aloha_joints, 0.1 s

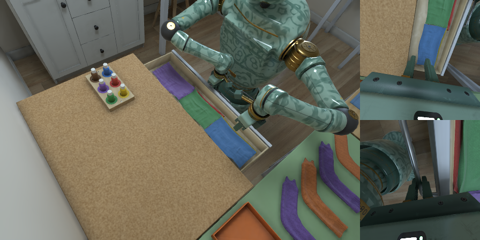R joints 92 6 -110 125 -139 95 3, 276 5 709, -7 0 -100, 100 2 -7, 12. L joints 105 65 -73 111 -119 121 -84, 492 299 935, 0 -17 -99, -100 0 0, 24. Torso joints 180. Base. Camera 992 445 1636, -39 -36 -85, -79 61 11
[1.840, 1.139, -1.278, 1.930, -2.081, 2.108, -1.466, 0.22, 1.614, 0.104, -1.915, 2.181, -2.425, 1.651, 0.057, 0.11, 0.180, 0.000, 0.000, 0.000]

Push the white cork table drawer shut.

[1.839, 1.134, -1.280, 1.923, -2.083, 2.108, -1.468, 0.22, 1.625, 0.121, -1.913, 2.159, -2.414, 1.635, 0.025, 0.06, 0.180, 0.000, 0.000, 0.000]
